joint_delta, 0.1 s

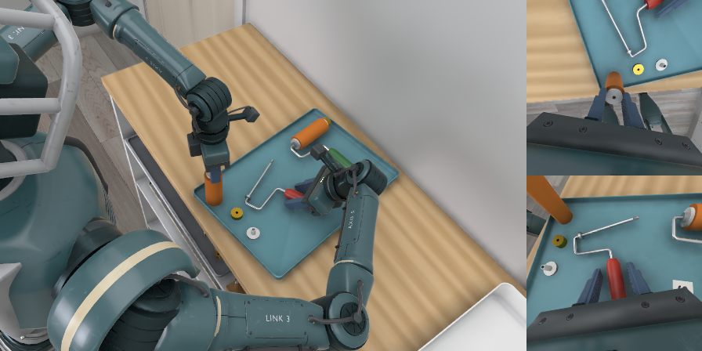R joints 52 39 -55 73 -81 80 -79, 507 -164 21, -13 63 -77, 98 19 0, 44. L joints 103 9 -107 101 -80 73 54, 385 -28 113, 1 0 -100, -57 -82 0, 27. Torso joints 416. Base. Camera -28 -450 908, 48 34 -81, 64 -76 6

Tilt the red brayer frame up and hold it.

R500500500500500500500460 L500500500500500500500490 B500500500
